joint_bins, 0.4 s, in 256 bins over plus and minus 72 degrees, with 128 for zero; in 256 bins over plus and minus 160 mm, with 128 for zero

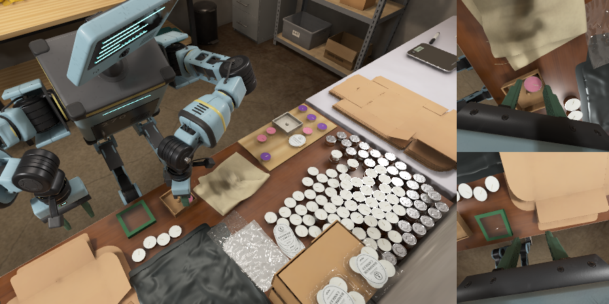R joints 150 58 -96 117 -74 97 -122, 464 -275 121, 0 -1 -100, 1 -100 1, 50. L joints 143 12 -105 90 106 -79 133, 522 6 36, -1 0 -100, 85 -53 0, 43. Torso joints 227. Base. Camera 988 -159 789, -53 38 -76, 60 80 -2

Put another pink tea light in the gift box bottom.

128 128 128 128 128 128 128 116 131 129 131 128 130 125 127 107 128 128 128 128
